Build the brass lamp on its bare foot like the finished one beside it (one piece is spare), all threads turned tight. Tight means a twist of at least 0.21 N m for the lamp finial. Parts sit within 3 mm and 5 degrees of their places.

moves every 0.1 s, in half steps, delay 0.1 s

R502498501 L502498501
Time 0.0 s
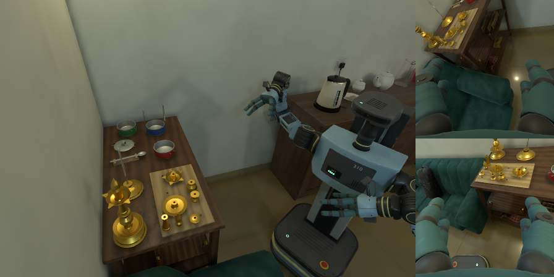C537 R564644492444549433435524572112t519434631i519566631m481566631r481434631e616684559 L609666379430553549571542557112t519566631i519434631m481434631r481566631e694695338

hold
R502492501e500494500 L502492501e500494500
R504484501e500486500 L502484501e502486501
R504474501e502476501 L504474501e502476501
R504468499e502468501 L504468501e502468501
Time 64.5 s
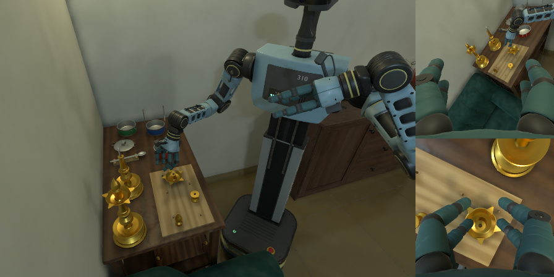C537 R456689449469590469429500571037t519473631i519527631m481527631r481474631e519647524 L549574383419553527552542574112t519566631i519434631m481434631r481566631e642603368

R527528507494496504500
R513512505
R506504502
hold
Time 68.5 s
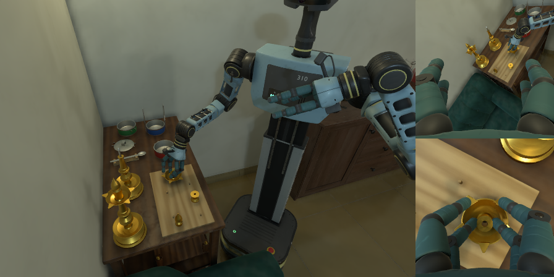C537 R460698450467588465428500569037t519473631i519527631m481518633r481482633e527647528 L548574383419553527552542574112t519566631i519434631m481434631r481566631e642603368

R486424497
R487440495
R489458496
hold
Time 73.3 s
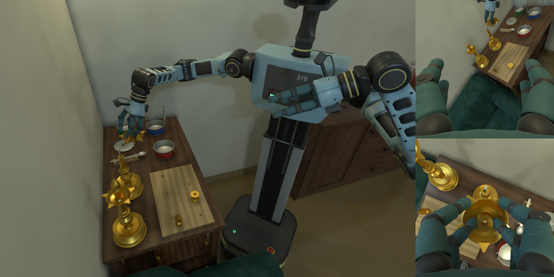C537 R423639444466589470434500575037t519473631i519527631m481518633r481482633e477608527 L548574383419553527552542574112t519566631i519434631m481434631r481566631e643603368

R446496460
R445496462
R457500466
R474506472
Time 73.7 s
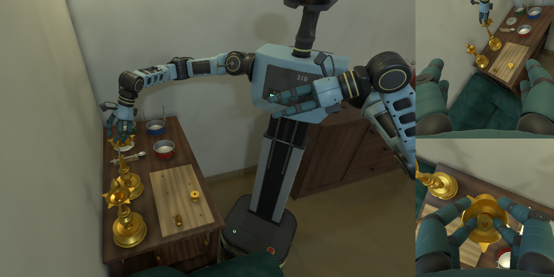C537 R412640436467590470434501575037t519473631i519527631m481518633r481482633e472605517 L548574383419553527552542574112t519566631i519434631m481434631r481566631e643603368

R489510483
R500512494
R504514499
R506516502
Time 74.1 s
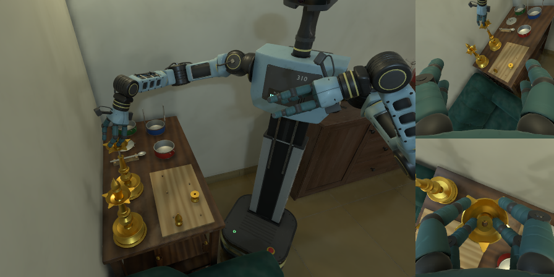C537 R410643434466589470434500575037t519473631i519527631m481518633r481482633e471607513 L548574383419553527552542574112t519566631i519434631m481434631r481566631e643603368

R504522501
R504530501
R504538501
R504538501
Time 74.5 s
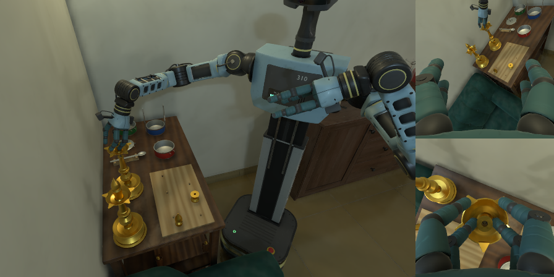C537 R410648434466589470434501575037t519473631i519527631m481518633r481482633e472608514 L548574383419553527552542574112t519566631i519434631m481434631r481566631e643603368

R504532501
R506520502
R506510502
hold
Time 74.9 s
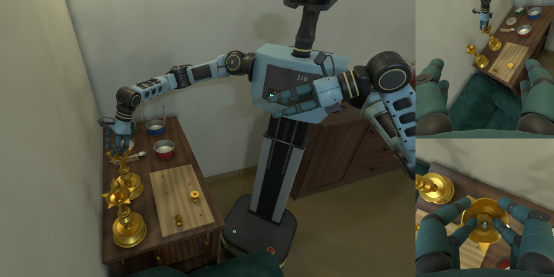C537 R411654434466589470434500575037t519473631i519527631m481518633r481482633e473611514 L548574383419553527552542574112t519566631i519434631m481434631r481566631e643603368

hold
R504498501m500492498r500508498
Rm500497499r500503499
Rt500499500i500501500m500501500r500499500
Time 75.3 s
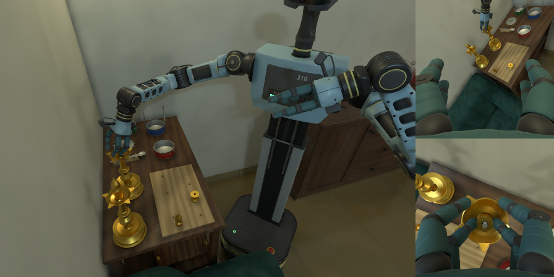C537 R411654434466589470434500575037t519473631i519527631m481518633r481482633e473611514 L548574383419553527552542574112t519566631i519434631m481434631r481566631e643603368

Rt500496500i500504500m500503500r500497500
Rt500494500i500506500m500505499r500495499
Rt500496500i500504500m500514498r500486498
Rt500501500i500499500m500510498r500490498
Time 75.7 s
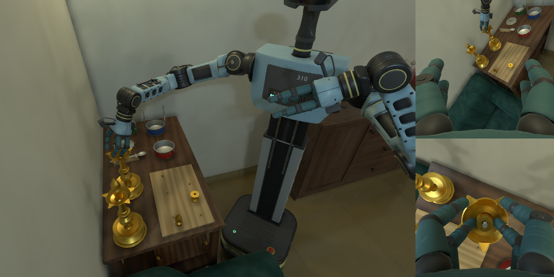C537 R411654434466589470434500575045t519469631i519531631m481522633r481478633e473611514 L548574383419553527552542574112t519566631i519434631m481434631r481566631e643603368

Ri500498500m500506499r500494499
Rr500499499
R507486505m500499500
R513472511r500501500
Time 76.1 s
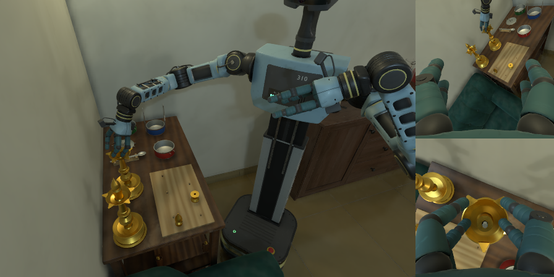C537 R411654434466589470434500575043t519471631i519530631m481530631r481470631e473610514 L548574383419553527552542574112t519566631i519434631m481434631r481566631e643603368

R528446518503498499500r500501500
R544430520505494498500
R561436508511482493500
R573462491517472489500
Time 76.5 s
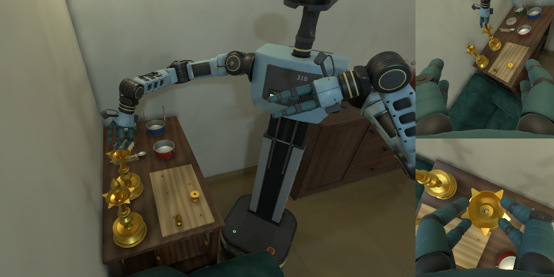C537 R416645437467590471433499574043t519471631i519530631m481529631r481471631e472606518 L548574383419553527552542574112t519566631i519434631m481434631r481566631e643603368

R574496475520466486500
R570520463522464486500
R566536457524462487500
R563540454522460486500
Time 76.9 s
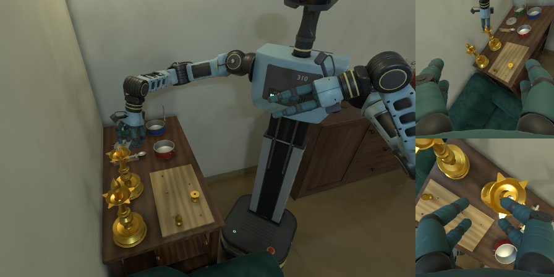C537 R429645432480595477419497558043t519471631i519530631m481529631r481471631e471607514 L548574383419553527552542574112t519566631i519434631m481434631r481566631e642603368

R559542457521460488500
R556540460518460491500
R551542463515458494500
R549542464512456496500
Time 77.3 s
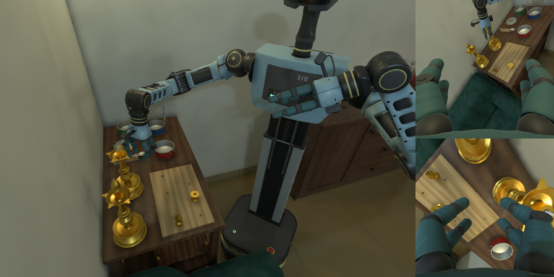C537 R439652424491599486407497536043t519471631i519530631m481529631r481471631e471613503 L548574383419553527552542574112t519566631i519434631m481434631r481566631e643603368

R544542465512456496500
R542540466510456497500
R541540468507456498500
R538540469507456498500
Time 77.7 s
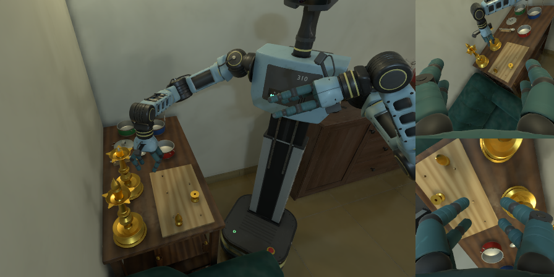C537 R447661417497600492400498505043t519471631i519530631m481529631r481471631e473617493 L549574383419553527552542574112t519566631i519434631m481434631r481566631e643603368

R538540471506454500500
R536538470504454499500
R533540471504454499500
R533538471504456501500
